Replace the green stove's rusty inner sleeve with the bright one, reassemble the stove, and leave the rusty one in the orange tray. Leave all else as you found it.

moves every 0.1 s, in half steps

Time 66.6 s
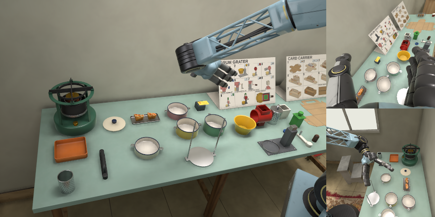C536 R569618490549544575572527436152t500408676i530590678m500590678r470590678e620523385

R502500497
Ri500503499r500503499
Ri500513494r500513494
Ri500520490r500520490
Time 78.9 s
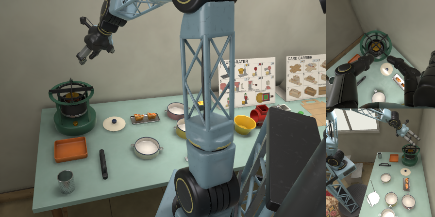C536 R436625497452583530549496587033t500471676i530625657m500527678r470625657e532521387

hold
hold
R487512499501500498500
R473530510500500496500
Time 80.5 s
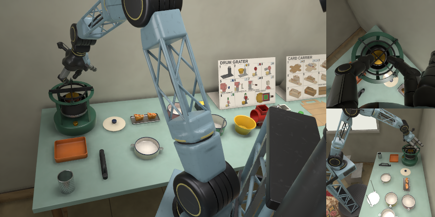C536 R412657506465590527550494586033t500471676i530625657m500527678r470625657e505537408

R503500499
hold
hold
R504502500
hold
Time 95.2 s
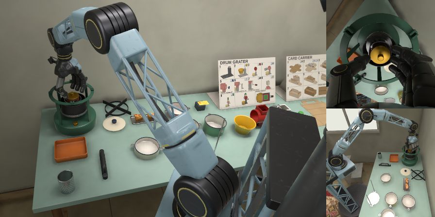C536 R411675505503600505547494588050t500461676i530534678m500535678r470535678e479560416

Rt500505500i500495500m500495500r500495500
R503500499t500505500i500495500m500495500r500495500
Rt500505500i500495500m500495500r500495500
Rt500505500i500495500m500495500r500495500
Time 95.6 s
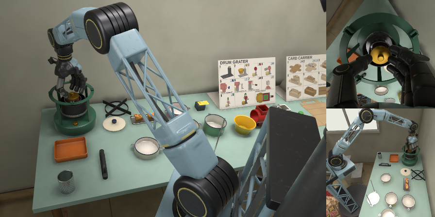C536 R411675505502600505548494588039t500466676i530528678m500529678r470529678e479560416

Rt500505500i500495500m500495500r500495500
Rt500505500i500495500m500495500r500495500
Rt500505500i500495500m500495500r500495500
Rt500505500i500495500m500495500r500495500
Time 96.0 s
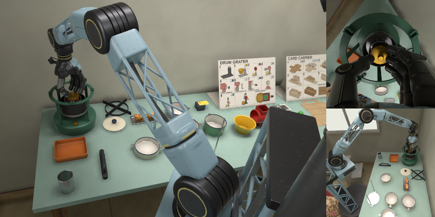C536 R411675505502600505548494588028t500472676i530523678m500523678r470523678e479560416

Rt500505500i500495500m500495500r500495500
Rt500505500i500495500m500495500r500495500
Rt500505500i500495500m500495500r500495500
Rt500505500i500495500m500495500r500495500
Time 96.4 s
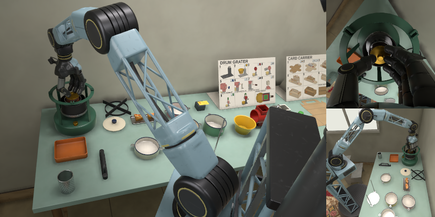C536 R411675505502600505548494588016t500478676i530517678m500518678r470517678e479560416

Rt500505500i500495500m500494500r500495500
Rt500505500i500495500m500499500r500495500
Rt500499500i500495500r500495500
Ri500495500r500495500
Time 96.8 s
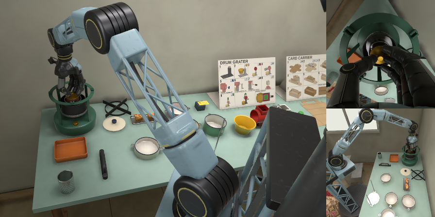C536 R411675505502600505548494588015t500479676i530511678m500518679r470511678e479560416

Ri500495500r500495500
Rt500504499i500499500m500497499r500500499
Rt500508498i500499499m500495499r500499499
Rt500511496i500498498m500493498r500498498
Rt500510496m500492497
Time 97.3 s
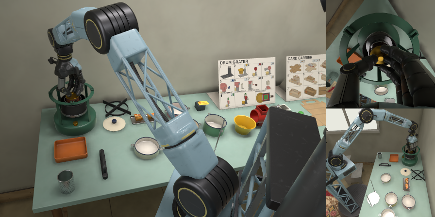C536 R411675505502600505548494588012t500482675i530507677m500517679r470508677e479560416

Rt500509497i500498499m500491497r500497499
hold
hold
R503486499
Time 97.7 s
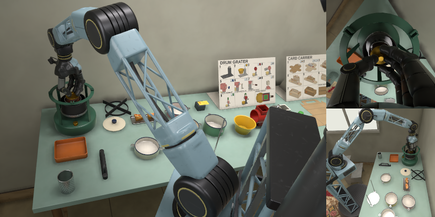C536 R411675505503600505548494588012t500482675i530506676m500518679r470506676e479560416

R503468499m500490497
R503444499
R504430498
R503434499
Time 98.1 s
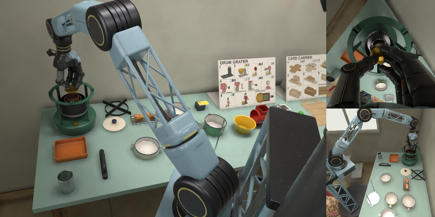C536 R411663505502600505548494588012t500483675i530506676m500518679r470506676e481556414

R503450499i500499500m500488496
R503474499
hold
hold
hold
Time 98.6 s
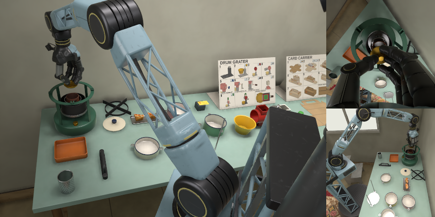C536 R411659505502600505548494588012t500483675i530505676m500518679r470506676e482555413

hold
R520498489
R541496478
R571492462
R589490455
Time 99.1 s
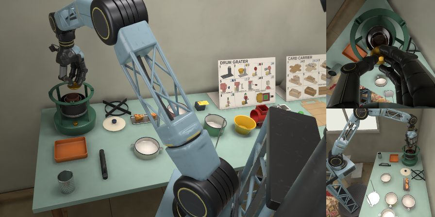C536 R418658501502600505547494588012t500483675i530505676m500518679r470506676e487549409

R602494448
R603498447
R603512447
R599530449
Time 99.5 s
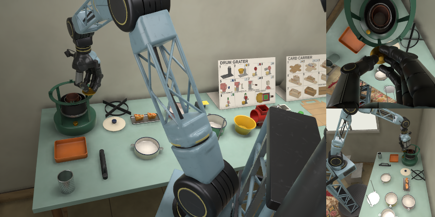C536 R438658491502600506548494588012t500483675i530505676m500518679r470506676e499536399

R589554455
R577572459
R567586465
R562592469e487518527
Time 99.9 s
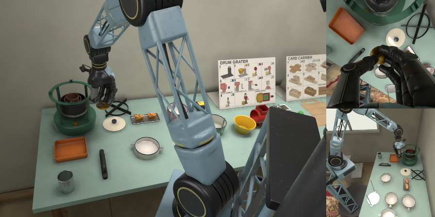C536 R454671482502600506548494588012t500483675i530505676m500518679r470506676e504532397

R556598472e480526535
R552602475e472530539
R547604474t500507498m500487495e466536543
R544604477e463542548
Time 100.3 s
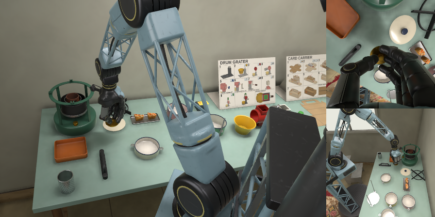C536 R464692477503600505547494588012t500483675i530505676m500518679r470506676e503536403

R536602482e461548551
R527596486e458552552
R517578491e460548544
R510558494e466542534
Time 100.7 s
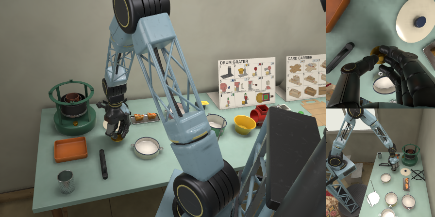C536 R470711474503600505548494588012t500483676i530505676m500518679r470506676e498544412

R505538499
R503530499
hold
R501508498
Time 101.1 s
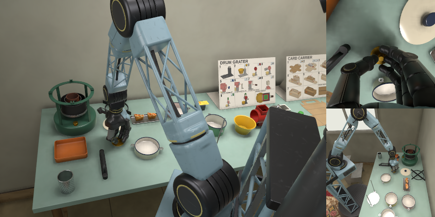C536 R470717474503600505548494588011t500483676i530505676m500518679r470506676e496547416

R503504499500498500500
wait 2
R503502499t500505498m500491497
Rt500502499m500497499
Rt500499500m500501500
Ri500501500r500501500
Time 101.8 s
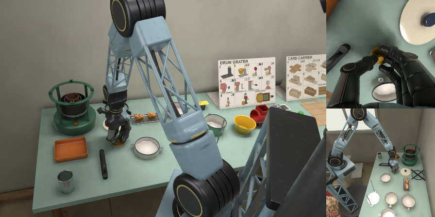C536 R470717474503600505547494588015t500481676i530505676m500519679r470506676e496547416

Rt500499500i500502500r500502500
Rt500499500m500501500
Rt500497500i500504500m500503500r500504500
Rt500493500i500510501m500506499r500510501
Rt500490499i500516501m500508499r500515501
Rt500489499i500518501m500509499r500517501
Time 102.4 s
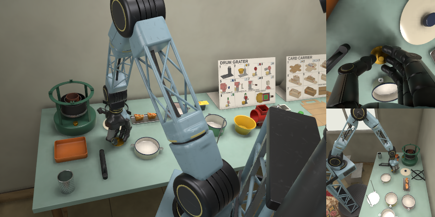C536 R470717474503600505547494588026t500475676i530515677m500525678r470515677e496547416

Rt500489500i500517501m500510500r500516501
Rt500489500i500514501m500510500r500514501
Rt500488501i500513501m500511500r500513501
Rt500488500i500512500m500511500r500512500
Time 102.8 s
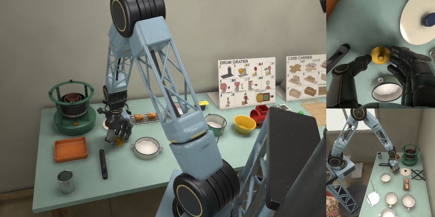C536 R470717474503600505547494588050t500463676i530534678m500537678r470534678e496547416

Rt500488500i500512500m500511500r500512500
Rt500492500m500507500
Rt500496500m500503500
Rt500499500
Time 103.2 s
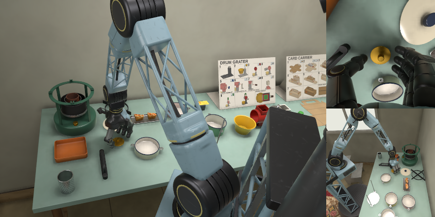C536 R470717474503600505547494588070t500452676i530545678m500546678r470545678e496547416

R500490500m500499500
R500470500
R499442502
R494420506
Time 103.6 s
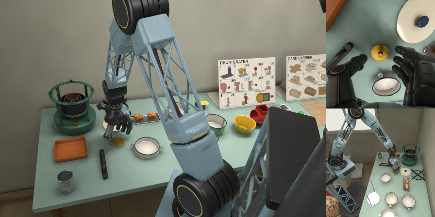C536 R470709474502600505547494588070t500452676i530545678m500546678r470545678e498544412

R480406514
R469402521497500501500
R460404525
R456406532
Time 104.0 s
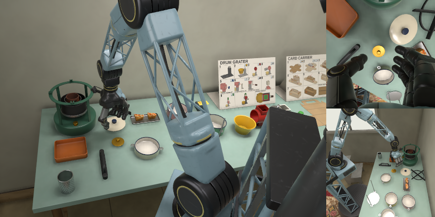C536 R463689478502600505547495588070t500452676i530545678m500546678r470545678e503536404

R449410532497500501500
R445414535
R441418537
R436422539e473520519
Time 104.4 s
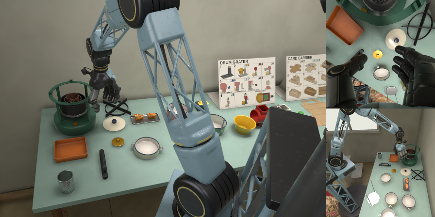C536 R451672486502600504547496588070t500452676i530545678m500546678r470545678e503535400

R427430541497500501500e465530528
R424440543
R415454543
R408464543499500502500
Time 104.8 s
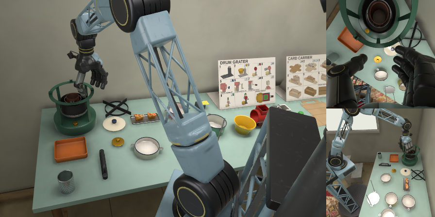C536 R435659495502600502547497588070t500452676i530545678m500546678r470545678e498539404

R403478543
R402490545498500503500
R411510538498500503500
R427532534
